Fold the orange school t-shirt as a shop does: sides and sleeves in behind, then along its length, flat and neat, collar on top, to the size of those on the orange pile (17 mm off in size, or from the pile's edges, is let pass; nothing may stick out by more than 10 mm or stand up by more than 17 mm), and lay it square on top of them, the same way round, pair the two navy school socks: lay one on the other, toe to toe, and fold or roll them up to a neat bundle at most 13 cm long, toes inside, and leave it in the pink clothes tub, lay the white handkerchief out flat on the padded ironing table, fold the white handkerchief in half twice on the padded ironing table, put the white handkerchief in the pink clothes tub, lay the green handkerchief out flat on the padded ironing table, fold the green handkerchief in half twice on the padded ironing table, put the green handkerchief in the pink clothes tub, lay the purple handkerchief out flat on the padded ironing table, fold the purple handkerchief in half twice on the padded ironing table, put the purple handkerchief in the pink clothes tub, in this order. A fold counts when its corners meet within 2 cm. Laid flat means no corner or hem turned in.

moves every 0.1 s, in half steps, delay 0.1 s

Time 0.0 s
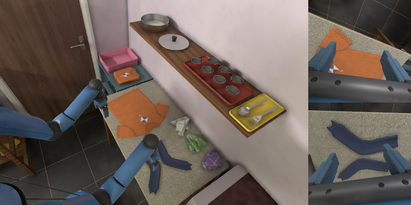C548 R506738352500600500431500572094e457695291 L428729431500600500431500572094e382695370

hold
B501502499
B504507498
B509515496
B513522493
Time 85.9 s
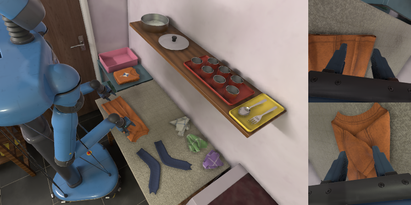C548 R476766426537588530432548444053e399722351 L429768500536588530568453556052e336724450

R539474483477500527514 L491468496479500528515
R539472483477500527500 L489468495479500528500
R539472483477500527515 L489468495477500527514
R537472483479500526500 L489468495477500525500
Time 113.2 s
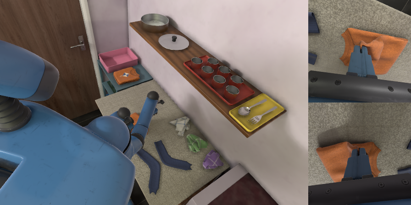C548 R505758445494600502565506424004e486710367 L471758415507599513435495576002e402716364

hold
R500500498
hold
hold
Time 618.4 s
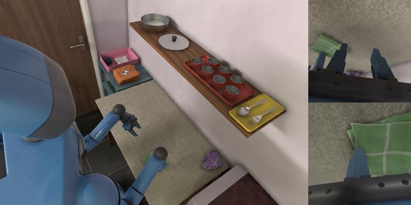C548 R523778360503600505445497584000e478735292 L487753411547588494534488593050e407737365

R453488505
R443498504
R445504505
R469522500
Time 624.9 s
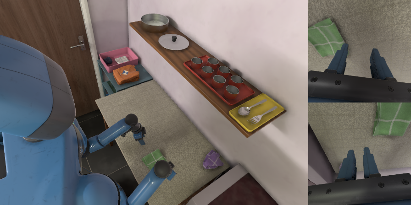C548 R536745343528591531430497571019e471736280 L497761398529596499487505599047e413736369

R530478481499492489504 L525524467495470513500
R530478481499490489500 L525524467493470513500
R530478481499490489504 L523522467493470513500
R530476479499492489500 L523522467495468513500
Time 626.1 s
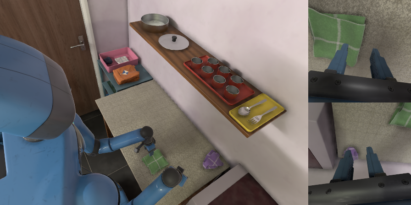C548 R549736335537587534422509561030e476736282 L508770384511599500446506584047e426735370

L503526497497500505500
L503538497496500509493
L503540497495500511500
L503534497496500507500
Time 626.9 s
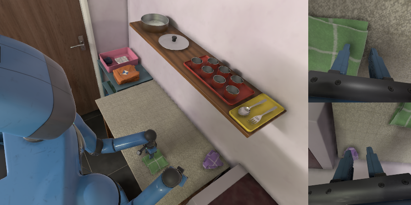C548 R549736335536587534422509562030e476736282 L508781383502600496445505583040e429734371

L500504498
L503502495500500500495
L503502495
L501502496500500500495
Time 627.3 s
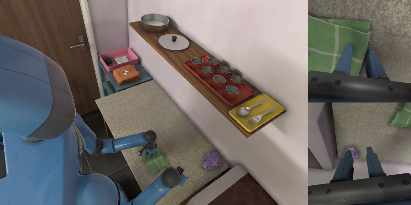C548 R549736335537587534422509562030e476736282 L509783382503600496445505583030e429734371

L503502495
L503502495500500500494
L503502495
L503502495500500500494
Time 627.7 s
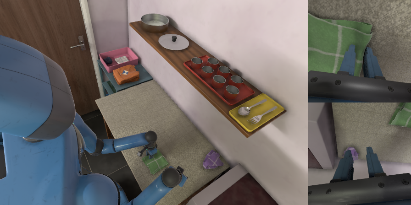C548 R549736335537587534422509561030e476736282 L509783381503600496445505583021e430734371

L503502495
L503502495500500500494
L503502495
L501504494500500500496
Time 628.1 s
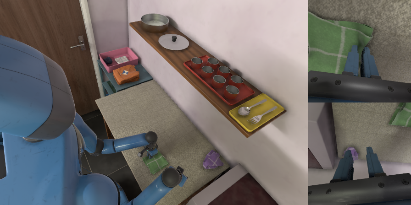C548 R549736335537587534422509562030e476736282 L510782381503600496445505583011e430734370

L503502495
L503504495500500500495
L503504495500500500495
L503504495
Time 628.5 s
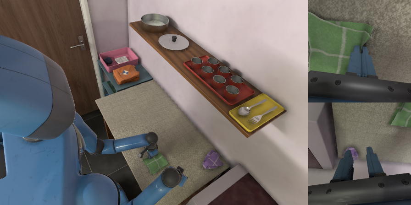C548 R549736335537587534422509562030e476736282 L511783380503600496445505583004e431734370

hold
hold
L500504498500500500490
hold
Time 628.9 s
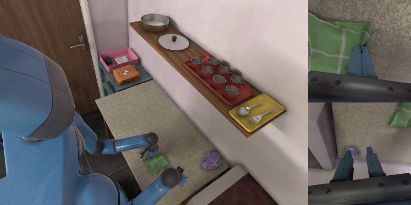C548 R549736335537587534422509561030e476736282 L511783379503600496445505583004e431734370

hold
L503488497500500498500
L505474495499500496500
L505466497500500494500
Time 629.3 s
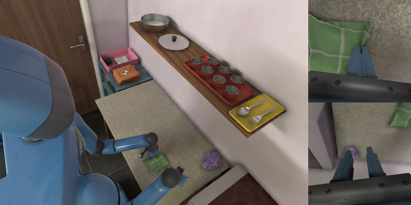C548 R549736335537587534422509562030e476736282 L511782379503600497445505583003e431734370

L505464497501500494500
L507464496503500495500
L510462494508500494500
L512462493508500494500
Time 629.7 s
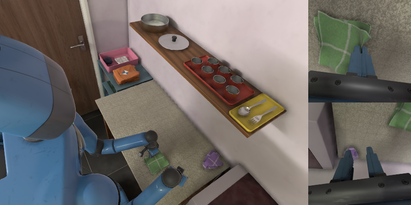C548 R549736335537587534422509562030e476736282 L512774378508600498445506583003e431734370

L512462493508500494500
L512462493508500494500
L512462495508498492500
L513462497509494490500
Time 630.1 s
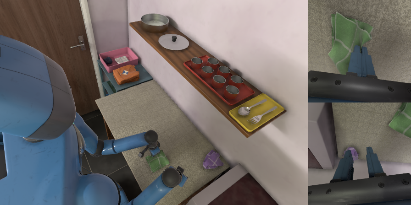C548 R549736335537587534422509562030e476736282 L515765377513599504445504584003e432733369

L514460501507490489500
L514460503507488489500
L516460504507488489500
L516458504507488489500
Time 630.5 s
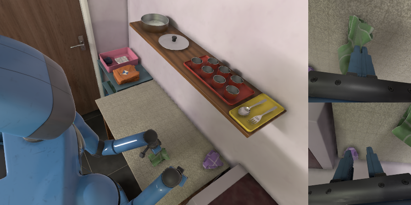C548 R549736335537587534422509562030e476736282 L518756377520597511440504580003e434733368

L515458506507488487500
L514462512505486487500
L512462519501484488500
L511464523499482487500
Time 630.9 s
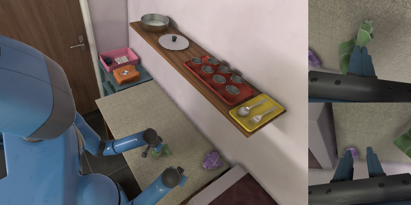C548 R549736335536587534422509562030e476736282 L521748378528594518433506574003e436732367

L510464525500482485500
L510464525501482486500
L511464523501482486500
L511464523499482487500
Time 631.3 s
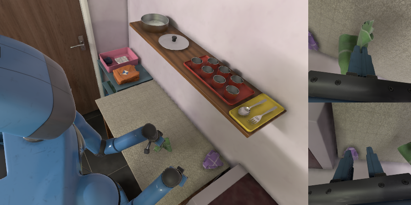C548 R549736335536587534422509562030e476736282 L524739384535591522424513564003e438732368

L511466523499484487500
L507478514500490492500
hold
hold
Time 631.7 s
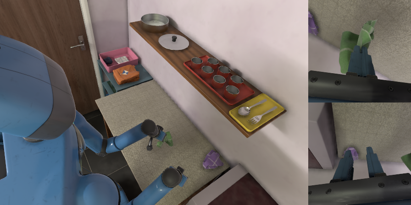C548 R549736335537587534422509562030e476736282 L526733388540588526419520555003e440731369

hold
hold
hold
hold
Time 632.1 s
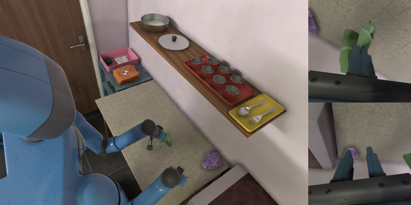C548 R549736335537587534422509562030e476736282 L526733388540588526419520555003e440731369

hold
hold
hold
hold
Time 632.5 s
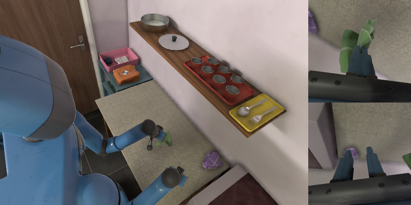C548 R549736335537587534422509562030e476736282 L526733388540588526419520555003e440731369

hold
hold
hold
hold
hold
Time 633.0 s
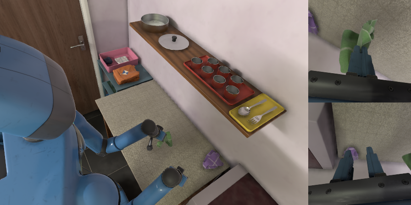C548 R549736335537587534422509562030e476736282 L526733388540588526419520555003e440731369

hold
hold
L499494529497490497500
L495490559491482494500
L495488569490480491500
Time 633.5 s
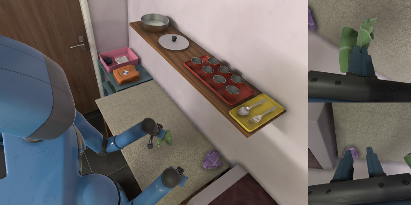C548 R549736334537587534422509562030e476736282 L526732392540588526417523551003e441731370

L494486571492478492500
L495486569492478492500
L495486567492478492500
L495486567491478494500
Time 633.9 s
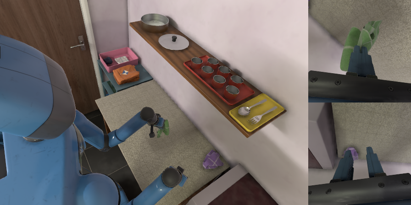C548 R549736335537587534422509561030e476736282 L525729408541587526412532534003e442730376

L495488567491478494500
L495488567492478492500
L493488568492478492500
L495486569492478492500
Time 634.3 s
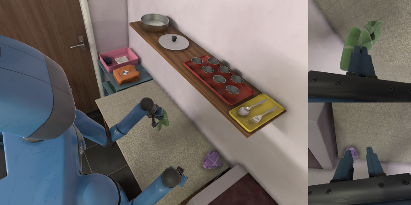C548 R549736335536587534422509562030e476736282 L523727423542587527409538517003e444728382

L495486567492478492500
L495490567491478494500
L493494570491480494500
L493496570489480493500
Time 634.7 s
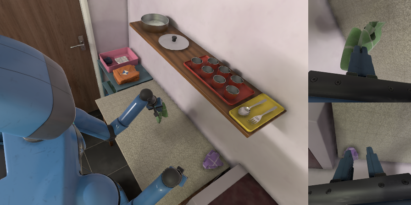C548 R549736335537587534422509562030e476736282 L522724439542587528410544498003e446726389

L493496570489478493500
L493494568491478494500
L493496568491480494500
L494496571492480492500
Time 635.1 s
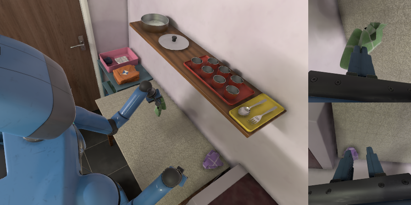C548 R549736335537587534422509562030e476736282 L521723454542587527414547480003e447722397

L494494571492478492500
L493494568491478494500
L493494568491480494500
L493496568489480493500
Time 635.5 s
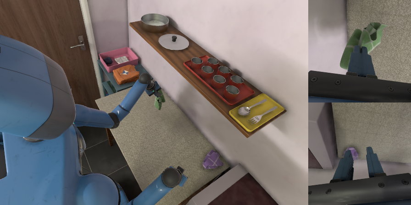C548 R549736335537587534422509562030e476736282 L520723470542586528421550464003e448718406

L494496564491480494500
L494496540495488497500
hold
hold
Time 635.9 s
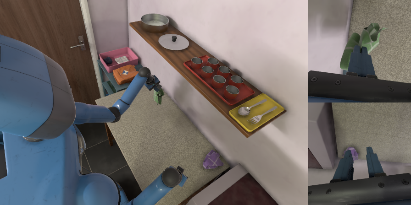C548 R549736335537587534422509561030e476736282 L518722481542587527428550452003e449713413

L500498498
hold
hold
B500502500
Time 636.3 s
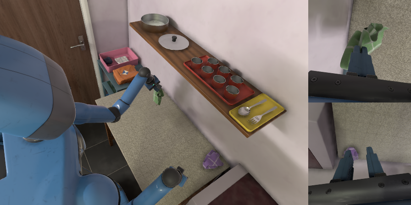C548 R549736334537587534422509562030e476736282 L518722481542587528428550452003e449713413

B500507500
B500512500
B500516500
B500521500
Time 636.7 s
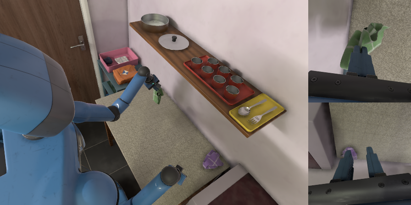C548 R547736337536587534422508562030e474736284 L517722484542587528428550453003e448713416

B500526500
B499530500
B499534500
B500538500
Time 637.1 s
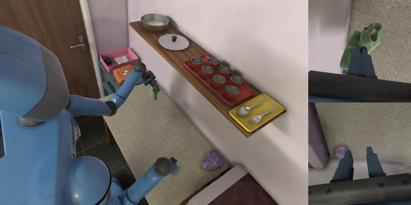C548 R540736348536587534422509561030e468736293 L510722494542587528428550453003e441713425

B500542500
B500546500
B500549500
B499552500
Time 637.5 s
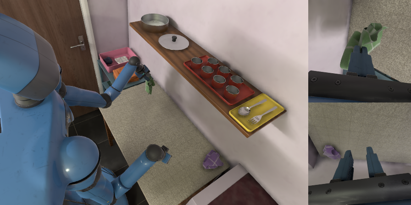C548 R530736364536587534422509562030e458736309 L499722511542587528428550453003e431713441

B499554500
B499556500
B500558500
B500561500
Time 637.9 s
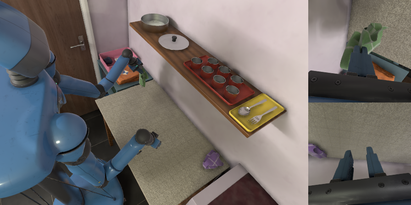C548 R516736385536587534422509561030e444736329 L485722531542587528428550453003e418713461

B500561500
B499562500
B499563500
B499563500
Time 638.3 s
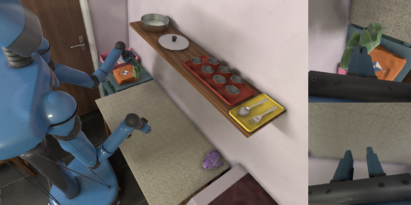C548 R501736408536587534422509561030e429736352 L470722555542587528428550452003e403713484

B499562500
B500561500
B500560500
B500559500
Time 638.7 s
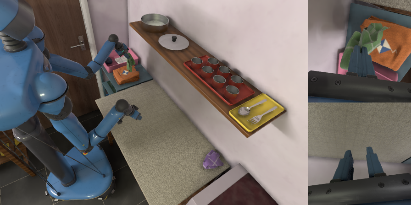C548 R485736431537587534422509562030e414736375 L455722578542587528428550452003e387713507

B499557500
B499554500
B499552500
B500549500
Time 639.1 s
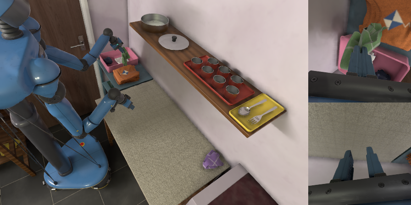C548 R472736452537587534422509562030e400736397 L441722599542587527428550452003e373713528

B500546500
B500543500
B500539500
B500535500
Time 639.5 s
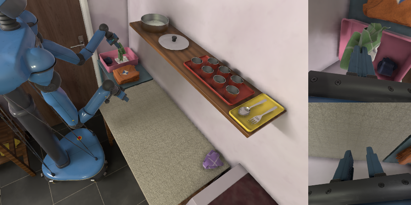C548 R461736469537587534422509562030e388736414 L430722616542587527428550452003e362713546

B499531500
B499526500
B500521500
B500517500
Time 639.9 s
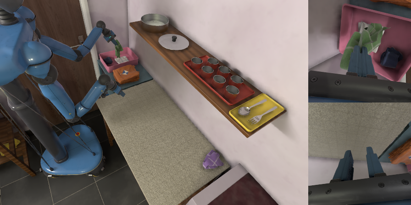C548 R453736480537587534422509562030e381736426 L423722627542587527428550452003e354713558

B500512500
B500507500
hold
hold
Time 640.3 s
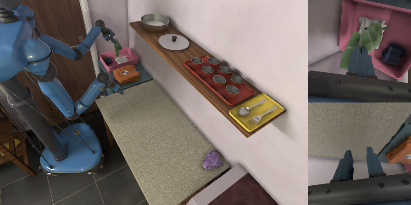C548 R451736484537587534422509562030e378736431 L420722631542587527428550452003e351713563

hold
hold
hold
hold
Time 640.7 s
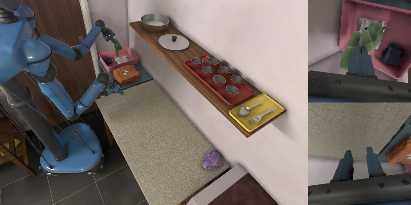C548 R451736483536587534422509562030e378736431 L421722630542587528428550453003e351713563

hold
hold
hold
hold
